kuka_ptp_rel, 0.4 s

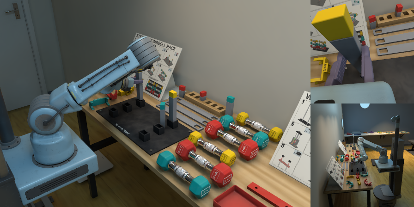R joints 23 62 63 136 60 -114 168, 567 150 153, 97 1 -24, 1 -100 0, 29. Torso joints 510. Base. Camera -183 -962 745, 53 70 -47, 79 -61 -2

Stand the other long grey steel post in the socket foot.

PTP_REL {A1 0.36, A2 2.31, A3 0.57, A4 -0.09, A5 -0.31, A6 -1.94, A7 -0.46}
GRIP(0.4)
SET_torso({t1 1.2})
